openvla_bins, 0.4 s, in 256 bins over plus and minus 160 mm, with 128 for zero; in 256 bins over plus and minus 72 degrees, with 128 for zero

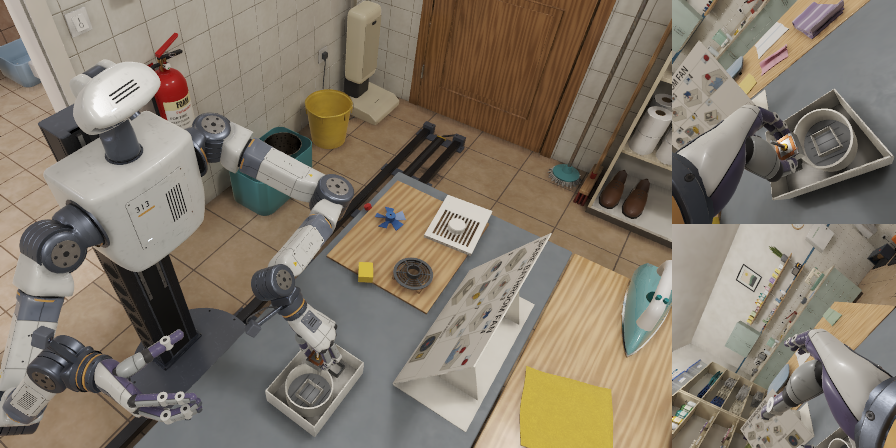R -238 223 794, 92 -35 17, 37 67 -64, 96, tips 15 -12 123, 21 106 124, 4 106 125, -13 107 122, -28 104 102. L -42 305 1165, 5 70 72, -85 -35 40, 35, tips 15 -22 124, 24 -71 125, 6 -71 125, -10 -42 56, -22 -42 51. Base. Camera 1156, 2 -68 -74

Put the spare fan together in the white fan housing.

128 128 128 128 128 128 255 128 128 128 128 128 128 128 128 128 128 128 128 128 128 128 114 153 107 127 133 133 54 128 128 128 128 128 128 128 128 128 128 128 128 128 128 128 128 128 128
